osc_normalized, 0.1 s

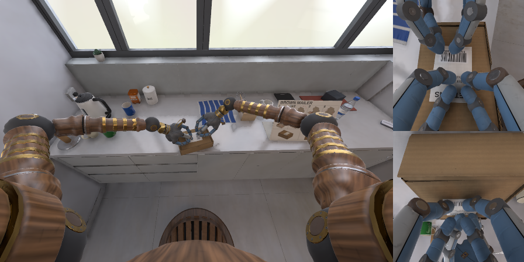R 675 -21 100, -19 65 -74, -83 30 47, 23, tips 0 -24 181, 25 -2 182, 0 19 179, -19 0 179. L 632 52 91, 19 -67 -72, -53 -69 50, 16, tips 0 19 179, 19 0 179, 2 -16 177, -17 2 178. Base. Head 0 52. Camera 112 1 828, 62 0 -79, 0 -100 0

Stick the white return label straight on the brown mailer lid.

[-0.003, -0.003, 0.025, 0.000, 0.000, 0.000, 0.73, 0.000, 0.008, -0.004, -0.006, 0.005, -0.003, 0.000, 0.000, 0.000, 0.000, 0.000, 0.000, 0.000, 0.000, 0.000, 0.000, 0.000, 0.000, 0.78, 0.000, 0.000, 0.000, 0.000, 0.000, 0.000, 0.000, 0.000, 0.000, 0.000, 0.000, 0.000, 0.000, 0.000, 0.000, 0.000, 0.000]
